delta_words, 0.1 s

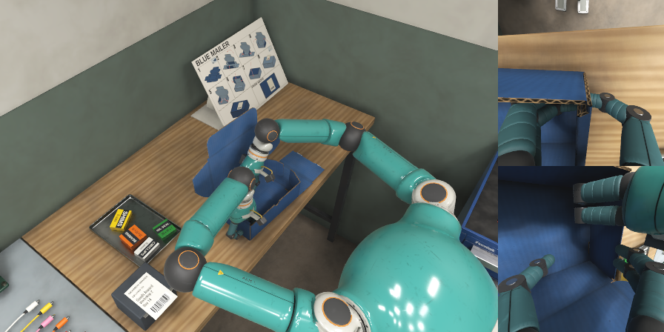R -33 990 826, -35 87 -35, -57 -49 -65, 89, tips 0 -49 146, 12 58 145, -12 57 145. L -22 1042 734, 1 100 -1, -68 0 -73, 4, tips 0 11 128, 12 -10 130, -12 -10 130. Base. Camera 1053, 0 72 70, 100 0 0

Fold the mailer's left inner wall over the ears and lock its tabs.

R right 1 down 18 away 1 tipaway 2 tipright 3 close 17t500499500i500472502m500474501 L down 2 tipaway 0 close 4t500489495i500515489m500514491
